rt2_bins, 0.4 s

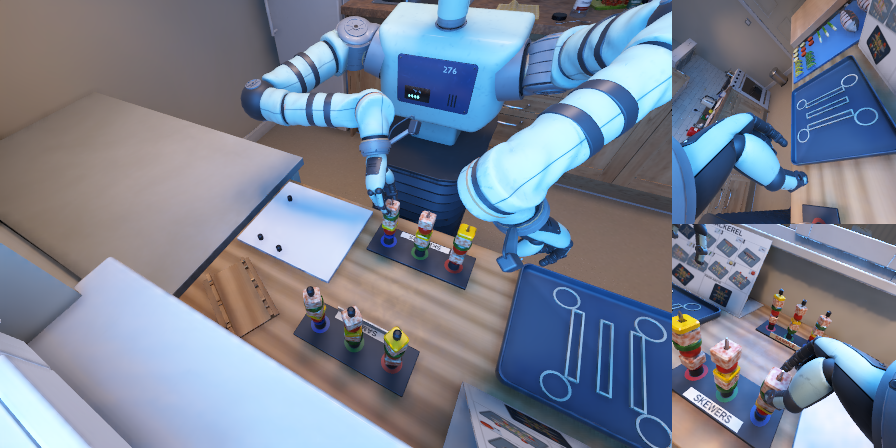R 423 36 134, -3 43 -90, 100 4 -2, 15, tips 13 19 104, 13 56 105, 6 38 53. L 496 295 200, -4 -2 -100, 55 -84 0, 27, tips 13 -12 105, 13 -67 105, 5 -37 62. Base. Camera 857 199 634, -52 -38 -77, -51 86 -8

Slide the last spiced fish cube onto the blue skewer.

0 128 125 128 128 128 128 194 128 123 129 128 133 129 128 128 128 128 128 128 128 128 128 168 128 128 128 128 128 128 128 128 128 128 128 128
